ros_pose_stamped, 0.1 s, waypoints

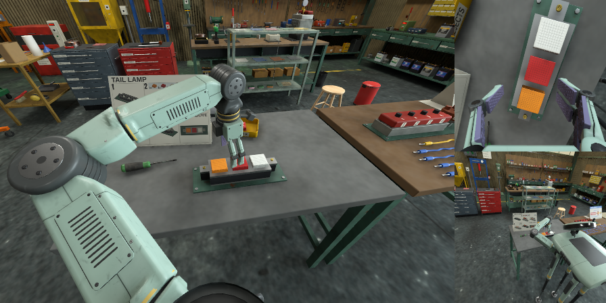R 692 -71 109, 10 -5 -99, -95 -32 -8, 95. Base. Head -7 40. Camera 240 -10 496, 76 -9 -64, -11 -99 0
pose: {position: {x: 0.6917, y: -0.0709, z: 0.1086}, orientation: {x: -0.809, y: 0.585, z: -0.055, w: 0.008}}
gripper: {position: 0.0948}
base: {forward: 0.0000, left: 0.0000, turn_left: 0.000}
head: {pan: -0.115, tilt: 0.700}

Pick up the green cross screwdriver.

pose: {position: {x: 0.6950, y: -0.0533, z: 0.1098}, orientation: {x: -0.848, y: 0.524, z: -0.077, w: 0.019}}
base: {forward: -0.0001, left: 0.0003, turn_left: 0.000}
